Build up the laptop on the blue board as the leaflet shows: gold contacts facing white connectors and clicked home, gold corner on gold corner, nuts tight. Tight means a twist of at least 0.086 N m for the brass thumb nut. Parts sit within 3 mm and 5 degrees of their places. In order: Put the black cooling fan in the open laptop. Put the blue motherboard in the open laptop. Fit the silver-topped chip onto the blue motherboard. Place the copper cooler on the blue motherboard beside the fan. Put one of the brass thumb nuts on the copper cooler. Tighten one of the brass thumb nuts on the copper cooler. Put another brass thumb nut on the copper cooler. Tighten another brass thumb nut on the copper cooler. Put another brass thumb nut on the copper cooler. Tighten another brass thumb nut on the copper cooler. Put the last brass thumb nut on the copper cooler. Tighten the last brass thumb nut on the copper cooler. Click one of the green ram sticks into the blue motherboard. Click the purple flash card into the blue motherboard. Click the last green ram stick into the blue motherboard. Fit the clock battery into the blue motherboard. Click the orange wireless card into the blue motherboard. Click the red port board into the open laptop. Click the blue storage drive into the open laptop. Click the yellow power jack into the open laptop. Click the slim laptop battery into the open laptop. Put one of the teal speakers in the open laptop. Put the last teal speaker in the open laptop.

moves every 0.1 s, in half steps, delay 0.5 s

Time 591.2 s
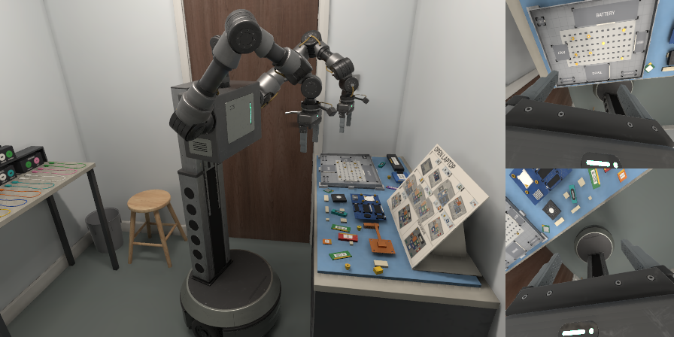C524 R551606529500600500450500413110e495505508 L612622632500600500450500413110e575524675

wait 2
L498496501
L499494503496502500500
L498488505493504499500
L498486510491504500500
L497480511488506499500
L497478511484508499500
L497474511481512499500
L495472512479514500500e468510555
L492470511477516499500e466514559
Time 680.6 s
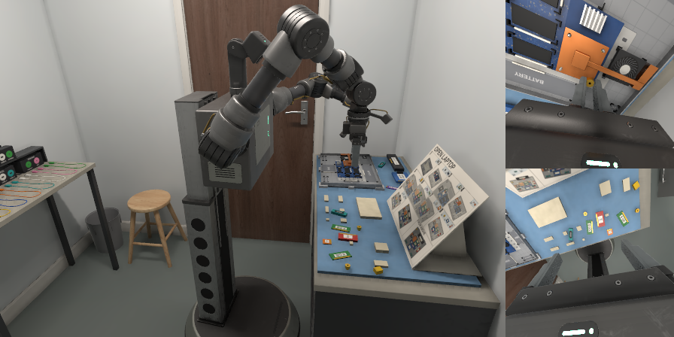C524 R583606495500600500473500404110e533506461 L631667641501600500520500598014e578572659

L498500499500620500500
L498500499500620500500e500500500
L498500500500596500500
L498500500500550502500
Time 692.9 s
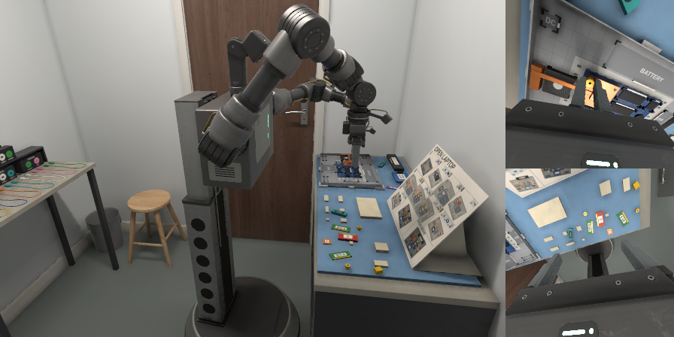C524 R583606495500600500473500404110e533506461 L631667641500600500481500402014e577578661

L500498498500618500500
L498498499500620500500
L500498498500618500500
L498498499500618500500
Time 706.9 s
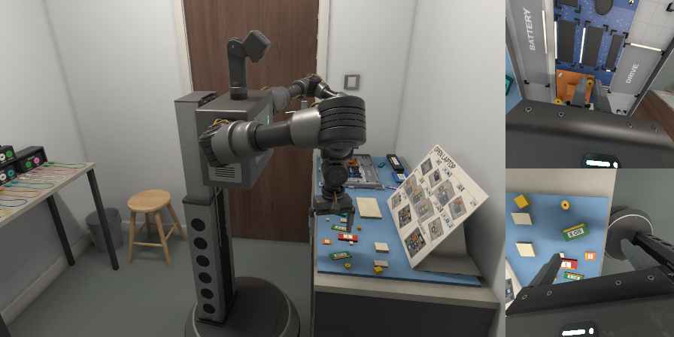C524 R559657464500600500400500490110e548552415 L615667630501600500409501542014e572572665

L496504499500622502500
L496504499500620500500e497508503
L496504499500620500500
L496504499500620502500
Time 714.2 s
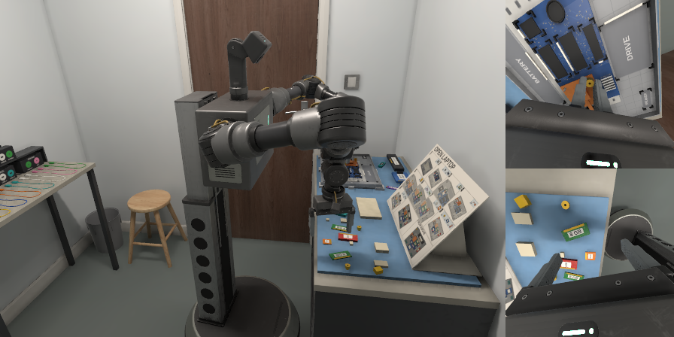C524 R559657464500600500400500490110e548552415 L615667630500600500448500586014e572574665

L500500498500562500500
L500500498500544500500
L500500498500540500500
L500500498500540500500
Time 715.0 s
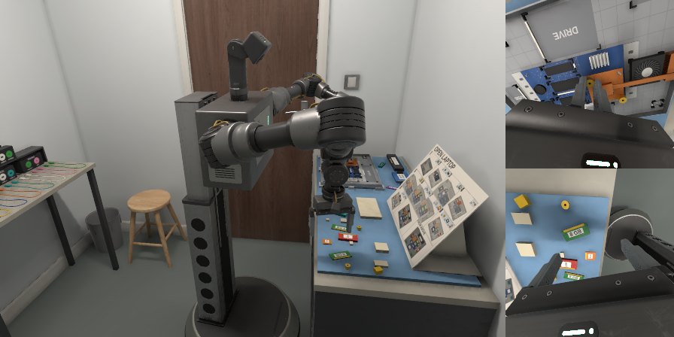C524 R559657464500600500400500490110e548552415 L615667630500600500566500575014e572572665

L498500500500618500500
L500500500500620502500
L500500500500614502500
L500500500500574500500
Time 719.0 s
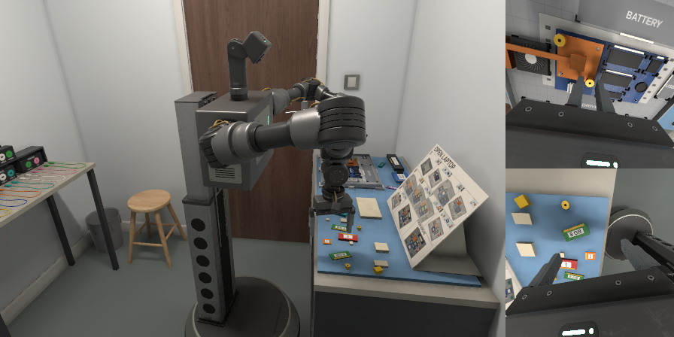C524 R559657464500600500400500490110e548552415 L615667630500600500502500400022e572578666

L500500500500546500489
L500500500500592500500
L500500500500618500500
L500500498500620500500e501490498
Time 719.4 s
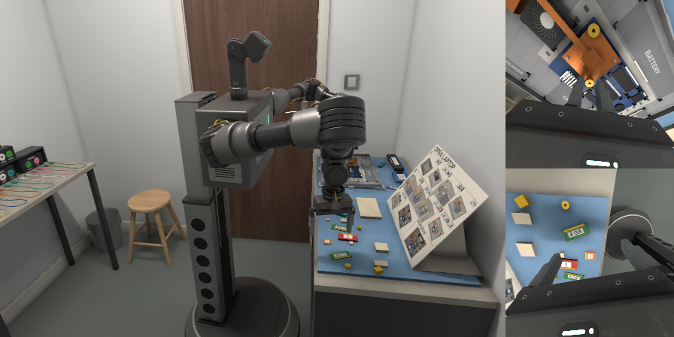C524 R559657464500600500400500490110e548552415 L615667630500600500544500410022e572578666

L500500498500622500500
L500500498500620500496
L500500498500620500500
L500500498500620500500e500492500
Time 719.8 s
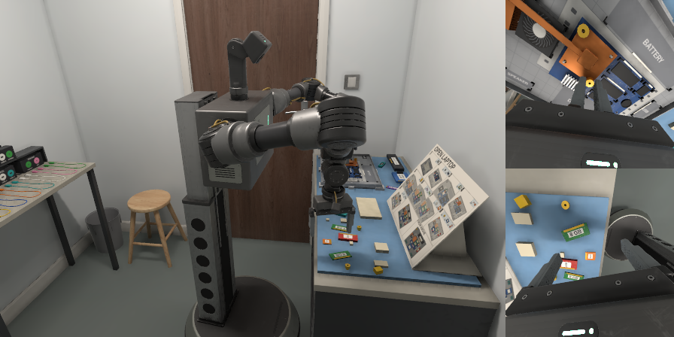C524 R559657464500600500400500490110e548552415 L615667630500600500507500400014e572578666

L500500500500622500500
L500500500500620500500
L500500500500620500500e500492500
L500500500500620500500
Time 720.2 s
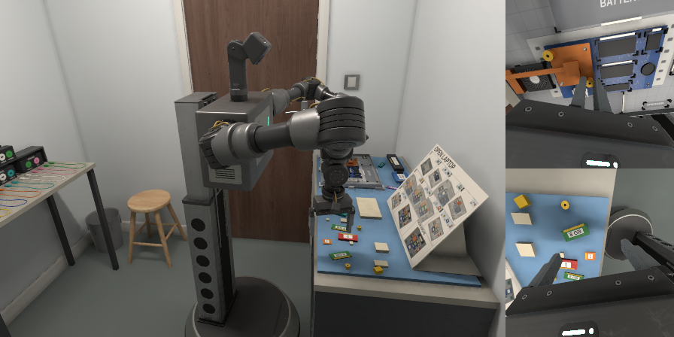C524 R559657464500600500400500490110e548552415 L615667630500600500432500427014e572576666

L500500500500620500500
L500500500500620500500
L500500500500620500500e501490498
L500500500500620500500
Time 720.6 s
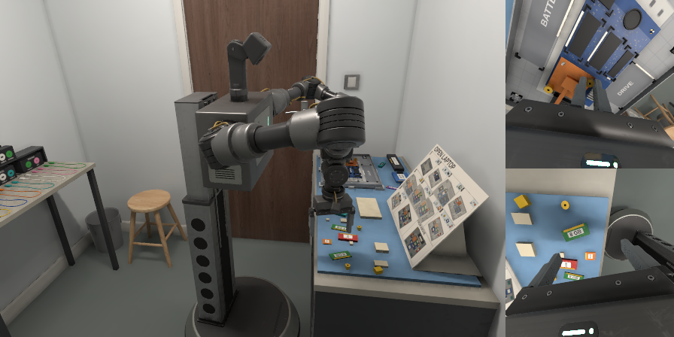C524 R559657464500600500400500490110e548552415 L615667630500600500400500500014e572575666

L500500498500620500500
L500500498500620500500
L500500498500620500500e501490498
L500500498500620500500
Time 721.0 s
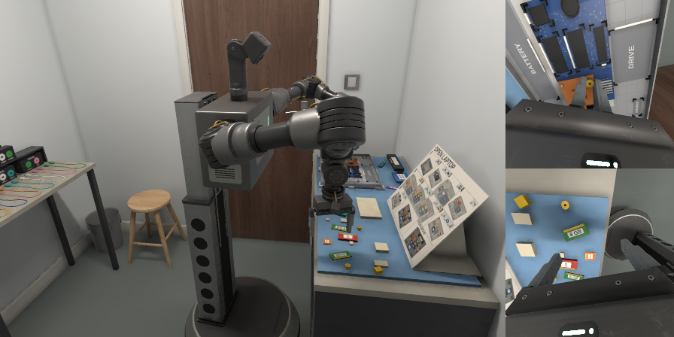C524 R559657464500600500400500490110e548552415 L615667630500600500426500567014e572575665

L500500498500620500500e499504502
L500500498500616500500
L500500498498590500500
L500500498498562500500
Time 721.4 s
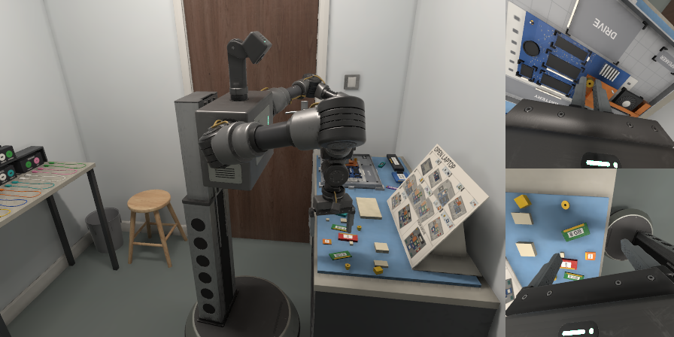C524 R559657464500600500400500490110e548552415 L615667630500600500508500600014e572573665

L500500498498544500500
L500500498500540500500
L500500498500540500500
L500500498500544500500
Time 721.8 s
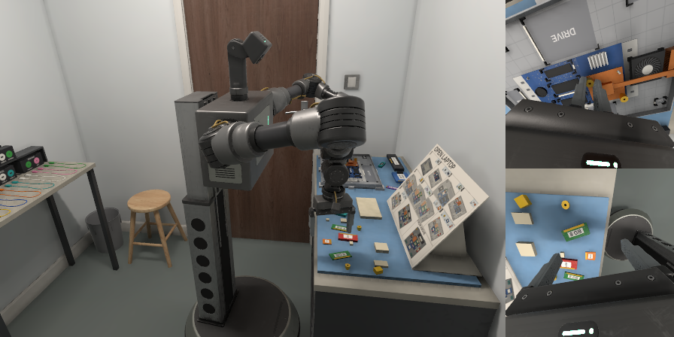C524 R559657464500600500400500490110e548552415 L615667630500600501577500564014e572573665

L500500498498570500500e501494498
L500500498498598500500
L500500498500616500500
L500500498500612500500
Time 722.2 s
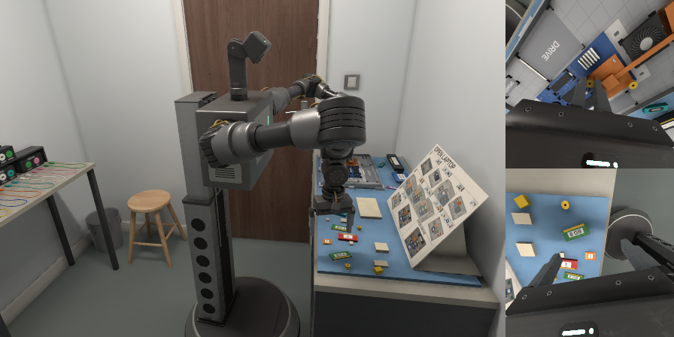C524 R559657464500600500400500490110e548552415 L615667630500600500592500539014e572573665

L500500498500574500500
L500500498498532500500
hold
L500500498500500500500
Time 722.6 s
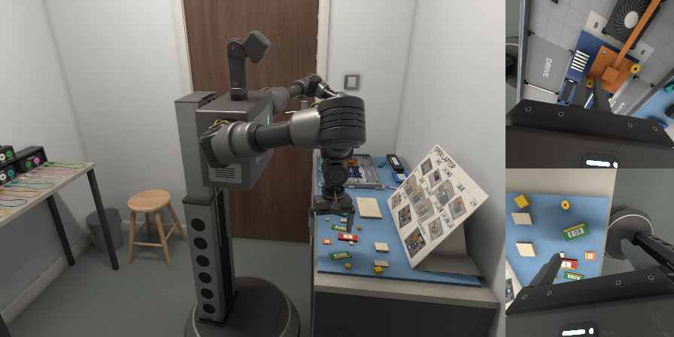C524 R559657464500600500400500490110e548552415 L615667630500600500599500484014e572572665

hold
hold
L500500498500454500510
L500500498500408500508
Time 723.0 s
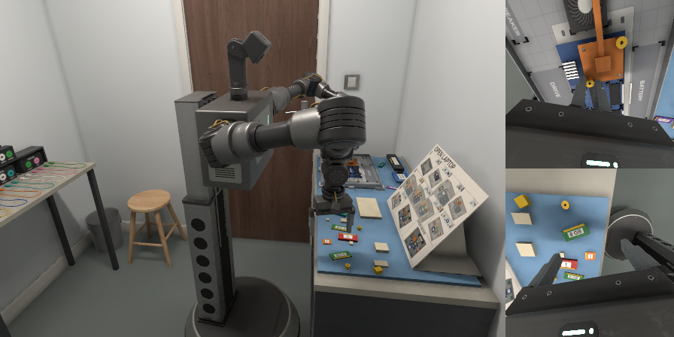C524 R559657464500600500400500490110e548552415 L615667630500600500582500443014e572572665

L500500498498380500500
L500500498498378500500e495506505
L498500500500376500500
L500498500500380500500
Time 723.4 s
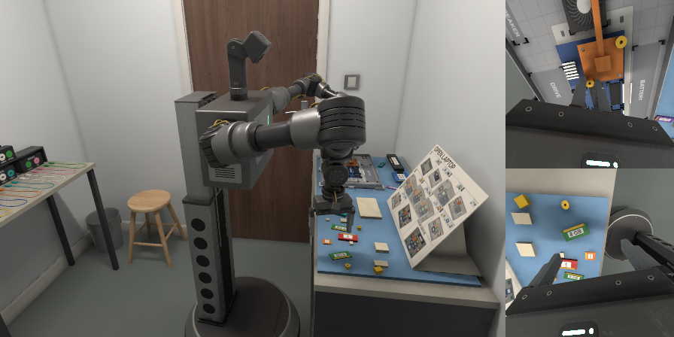C524 R559657464500600500400500490110e548552415 L615667630500600500583500445014e572572665

L500500500500380500500
L500500502500380500500e501502498
L500500500500380500500
L500498500500380500500
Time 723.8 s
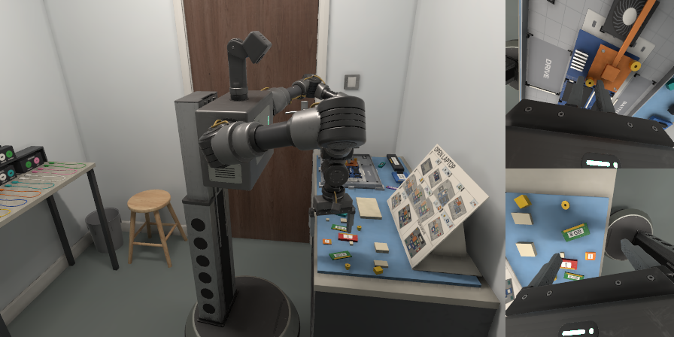C524 R559657464500600500400500490110e548552415 L615667630500600499598500520022e572573665

L498500500500378500500
L500500500500378500500
L498500500500380500500e501500498
L500500500500380500500
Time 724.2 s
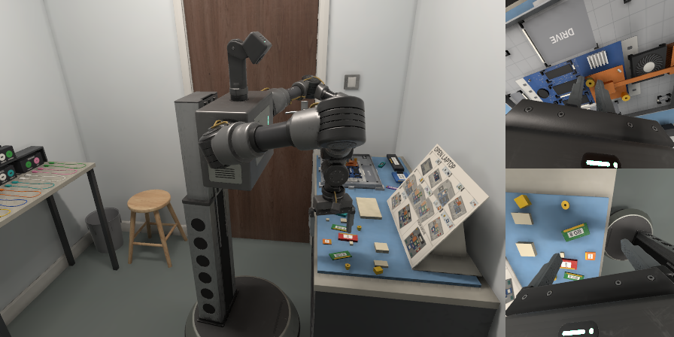C524 R559657464500600500400500490110e548552415 L615667630500600500560500580022e572575665

L500500498500380500500
L500500500500380500500
L500500500500380500500
L500500500500380500500
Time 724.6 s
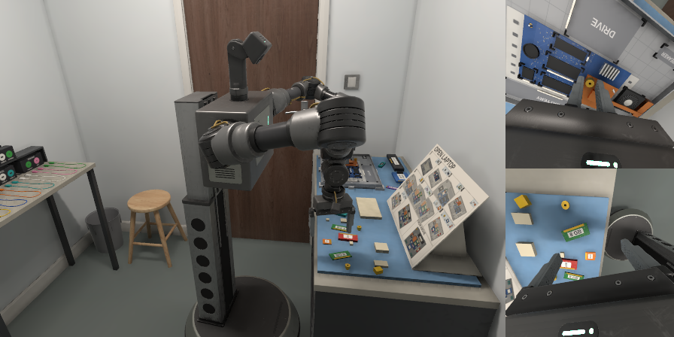C524 R559657464500600500400500490110e548552415 L615667630500600500472500596022e571576666

L498500500500378502500e502500500
L500498500500380500500
L500500500500380500500
L500500500500380500500
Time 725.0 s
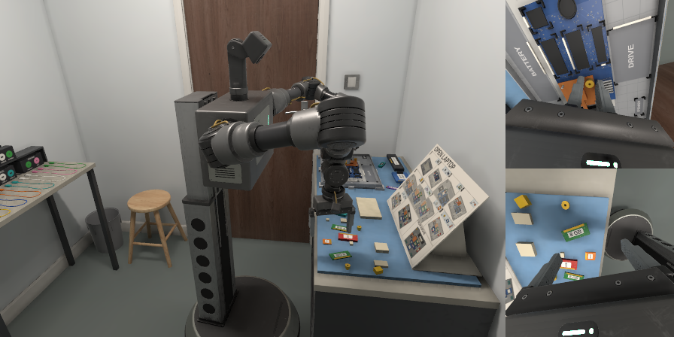C524 R559657464500600500400500490110e548552415 L615667630501600500410500545022e571577666

L500500500500380500500e500498500
L500500500500380500500e503488495
L500500498500380500500
L500498498500380500500
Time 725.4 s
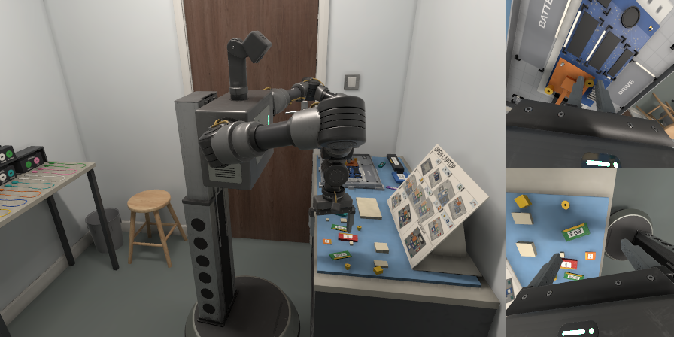C524 R559657464500600500400500490110e548552415 L615667630500600500407500464022e571578666

L498498500500380500500
L500500502500386500500e499502502
L500500500500424500500
hold
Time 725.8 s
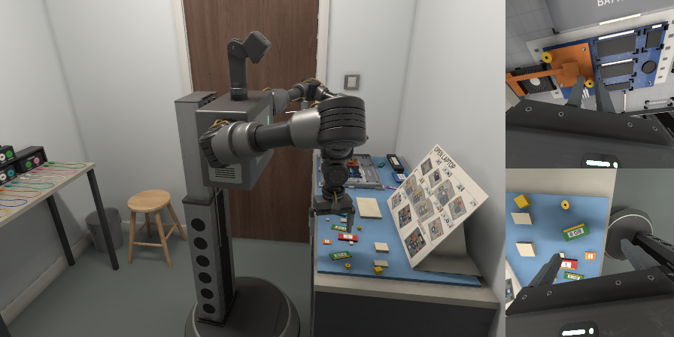C524 R559657464500600500400500490110e548552415 L615667630500600500463500407022e572577666

L500500498500494500500
hold
hold
L498500500500546500489
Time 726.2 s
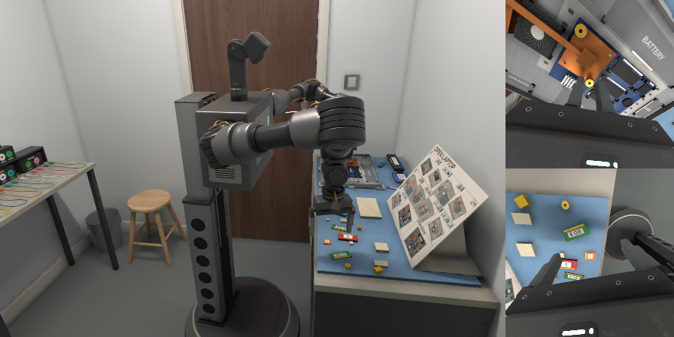C524 R559657464500600500400500490110e548552415 L615667630500600500540500408022e572578666

L498500500500592500500
L500500500500620500500
L500500500500622500500e501490498
L500500500500622500500
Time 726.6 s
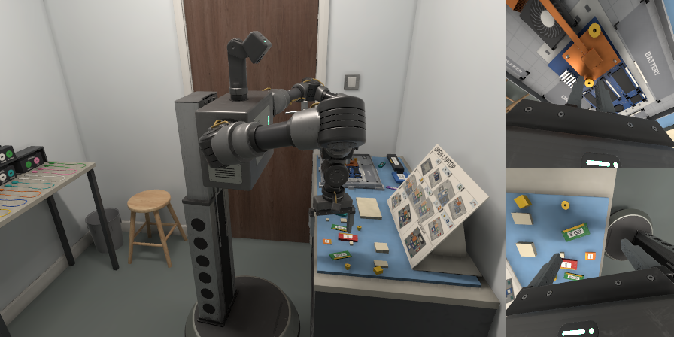C524 R559657464500600500400500490110e548552415 L615667630500600500546500411022e572578666

L500500498500620500496
L500500498500620500500
L500500498500620500500e500492500
L500500498500620500500
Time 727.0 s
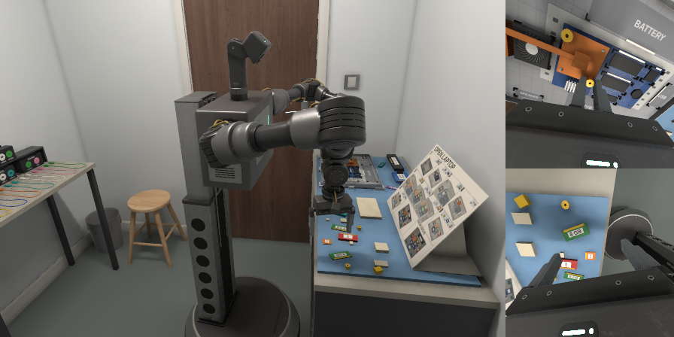C524 R559657464500600500400500490110e548552415 L615667630500600500477500403014e572578666

L500500498500622500500
L500500498500622500500
L500500498500620500500e500492500
L500500498500620500500
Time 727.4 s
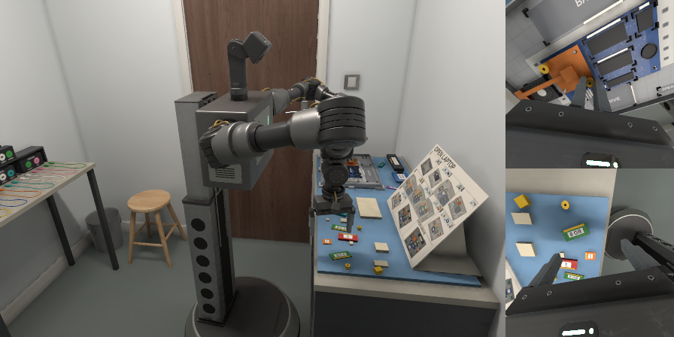C524 R559657464500600500400500490110e548552415 L615667630500600500413500450014e572576666

L500500498500622500500
L500500498500622500500e501492498
L500500498500622500500
L500500498500620500500
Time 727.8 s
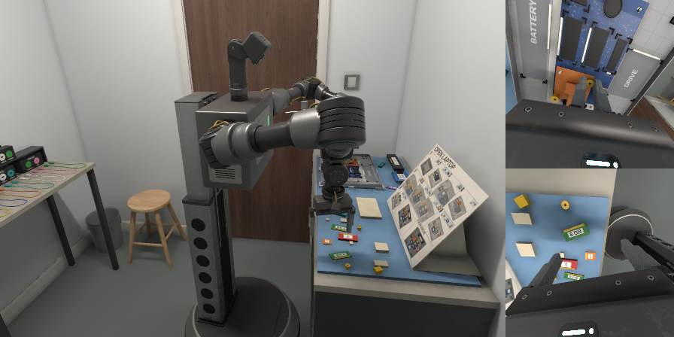C524 R559657464500600500400500490110e548552415 L615667630500600500405500530014e572575666

L500500498500620500500
L500500498500620500500e501492498
L500500498500620500500
L500500498500620500500
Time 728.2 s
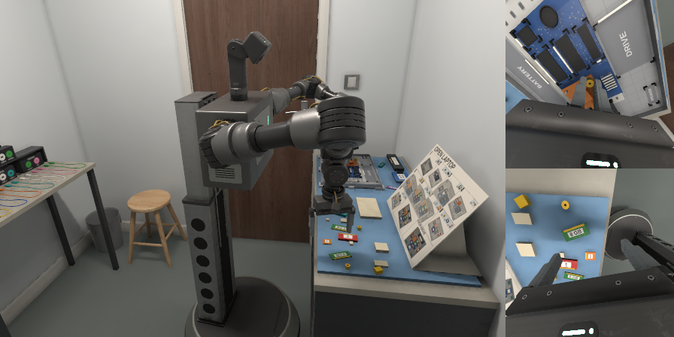C524 R559657464500600500400500490110e548552415 L615667630501600500458500591014e572574665

L500500498500620500500
L500500498500622500500
L500500498500620500500
L500500498500622500500
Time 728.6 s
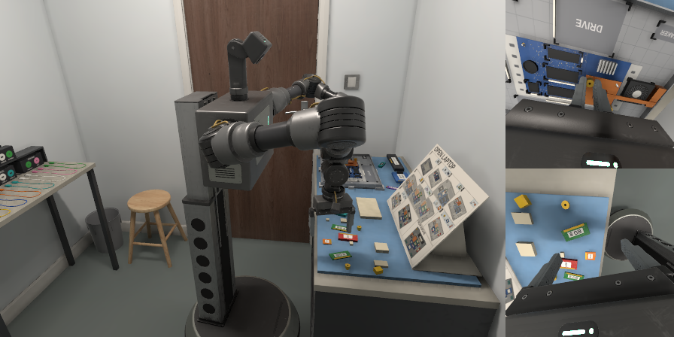C524 R559657464500600500400500490110e548552415 L615667630501600500528500596014e572573665

L500500498500620500500
L500500498500620500500
L500500498500612500500
L500500498500574500500
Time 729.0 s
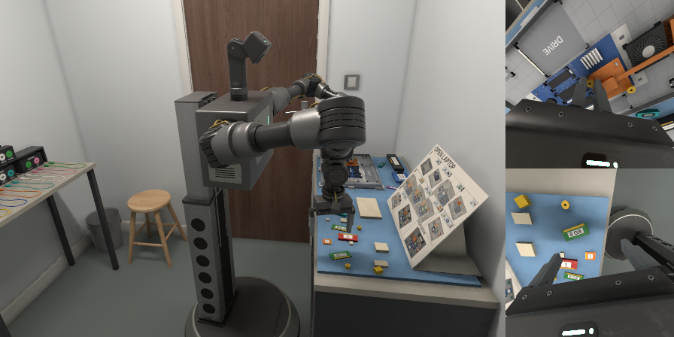C524 R559657464500600500400500490110e548552415 L615667630500600500594500535014e572572665

L500500498500532502500
hold
hold
L500500498500454500510
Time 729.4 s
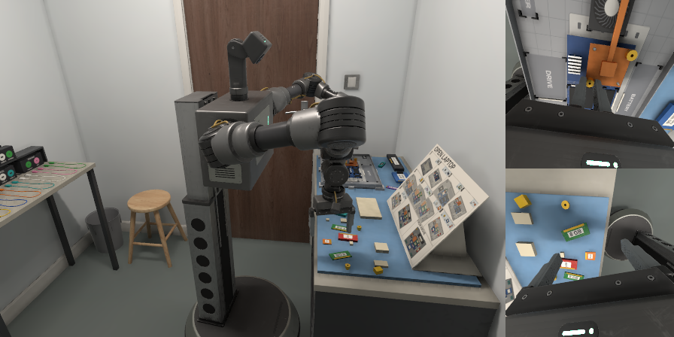C524 R559657464500600500400500490110e548552415 L615667630500600500593500464014e572572665

L500500498500410500508e499504502
L500500500500384500500
L500498502500382500500
L499500502500382500500e495508505
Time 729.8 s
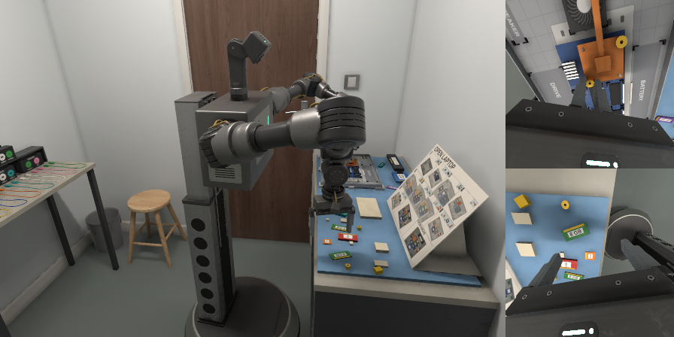C524 R559657464500600500400500490110e548552415 L615667630500600500582500443014e573572664

L498500500500384498500
L500500498500384498500
L500498498500384500500e500502500
L500500500500384502500
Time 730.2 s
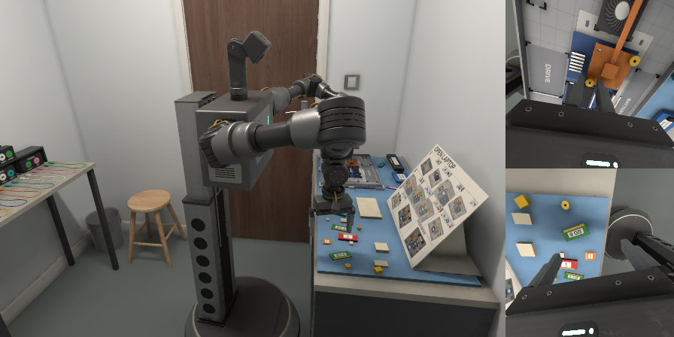C524 R559657464500600500400500490110e548552415 L615667630500600500600500508022e572573665

L500500500500384500500
L500500500500384500500
L500500500500384500500
L500500500500384500500e500500500
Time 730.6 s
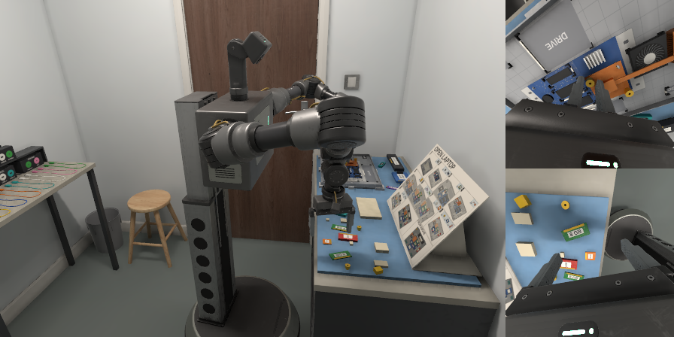C524 R559657464500600500400500490110e548552415 L615667630501600500571500570022e572574666

L500500500500384500500
L500498500500382500500
L498500500500382500500
L500500500500384500500
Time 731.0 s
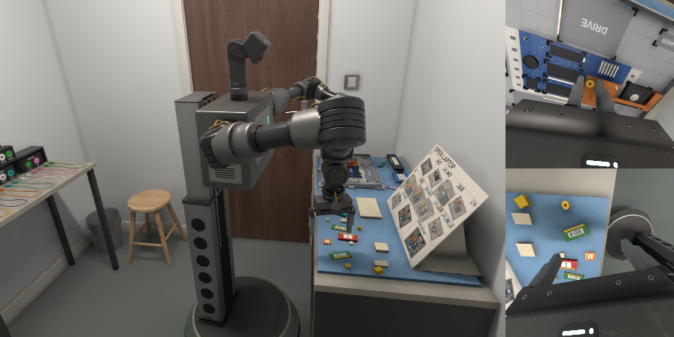C524 R559657464500600500400500490110e548552415 L615667630500600500489500599022e572576666

L500500500500384500500e500500500
L500500500500384502500
L500498500500384500500
L500498500500382500500
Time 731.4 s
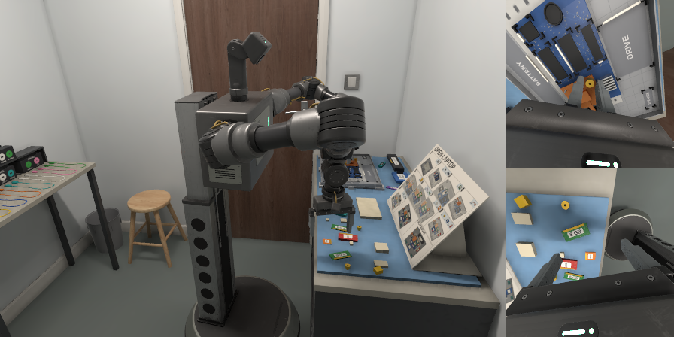C524 R559657464500600500400500490110e548552415 L615667630500600500421500562022e571577666

L498500500500384500500
L500500500500384500500e500500502
L500500500500384500500
L500500498500382500500
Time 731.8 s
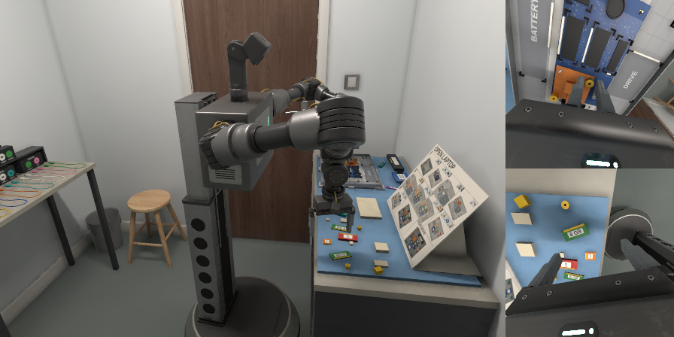C524 R559657464500600500400500490110e548552415 L615667630500600500401500487022e572577666

Re498502500 L498502499500382500500e501494498
L500500500500384500500
L500498500500392500500
L500498500500428500500
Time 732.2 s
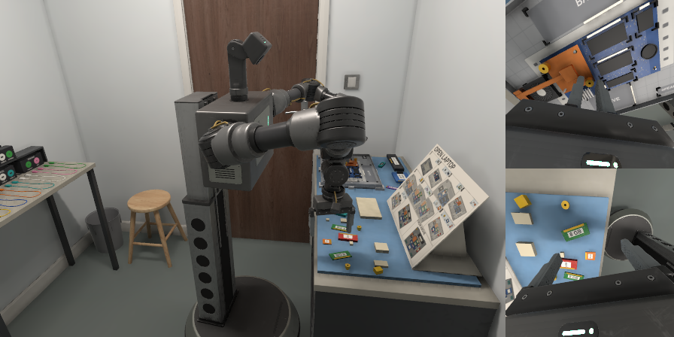C524 R559657464500600500400500490110e548551415 L615667630500600500440500420022e571578666

L500500500
hold
L498500500498500500500
hold
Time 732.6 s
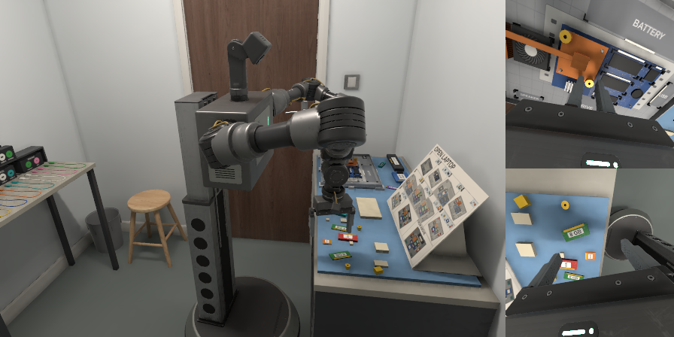C524 R559657464500600500400500490110e548552415 L615667630500600500514500401022e572578666

L500500500500500500500
L502500500500524500489
L500500500500566500500e503492495
L500500500500602500500
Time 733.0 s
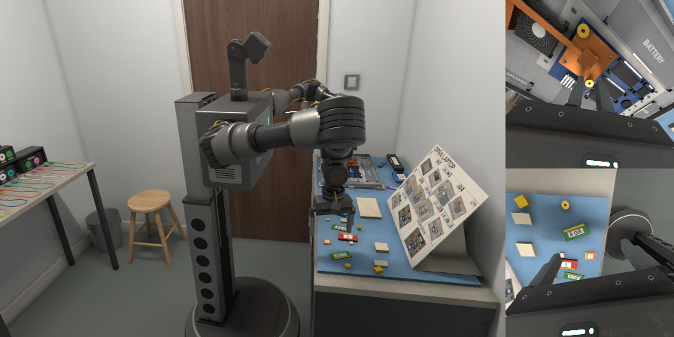C524 R559657464500600500400500490110e548552415 L615667630500600500528500404022e572578666

L500500500500616500500
L500500500500616500500
L500500500500616500496e503488497
L500500500500616500500
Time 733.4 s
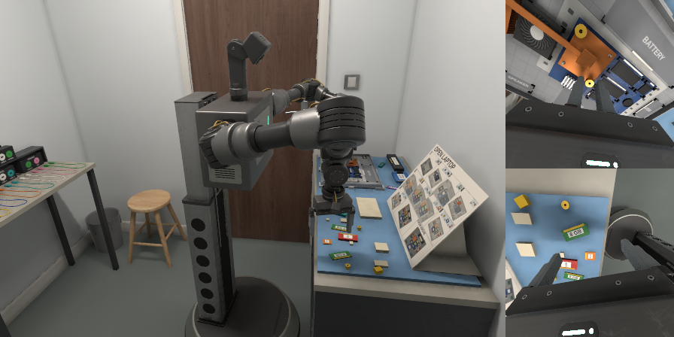C524 R559657464500600500400500490110e548552415 L615667630500600500518500402016e571578666

L500500500500616500500
L500500500500616500500
L500500500500616500500
L500500500500616500500
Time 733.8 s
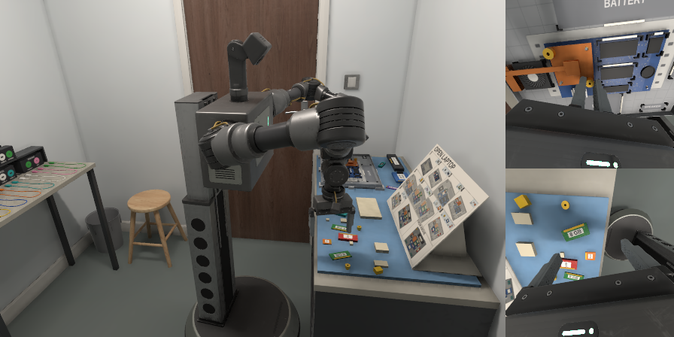C524 R559657464500600500400500490110e548552415 L615667630500600500444500417014e572577666

L500500498500616500500e500490500
L500500498500618500500
L500500498500618500500
L500500498500618500500
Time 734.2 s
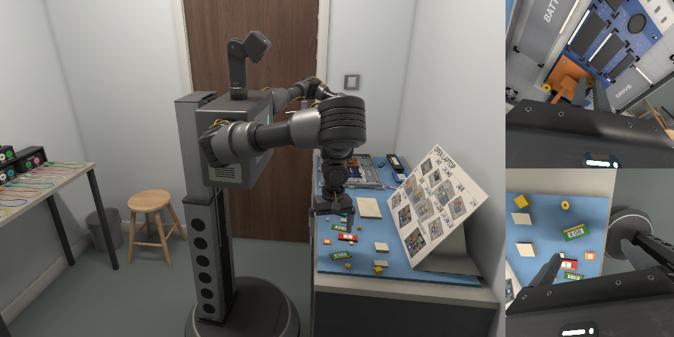C524 R559657464500600500400500490110e548551415 L615667630500600500400500492014e572576665

L500500498500616500500e501490498
L500500498500602500500
L500500500500500500500
hold
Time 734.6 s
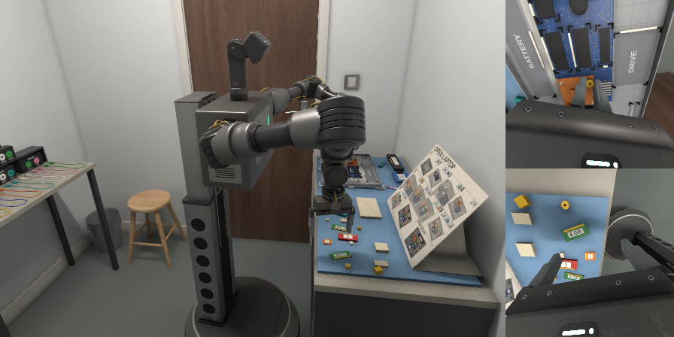C524 R559657464500600500400500490110e548552415 L615667630500600500425500566014e572574665

hold
hold
hold
L500500498500506500500
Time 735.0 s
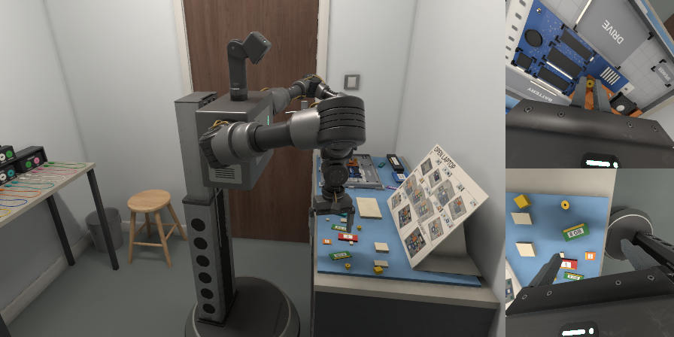C524 R559657464500600500400500490110e548552415 L615667630500600501476499597014e572573665

L500500498500546500500
L500500498500590500500
L500500500500616500500
L500500500500612500500e501490498
L500500500500576500505
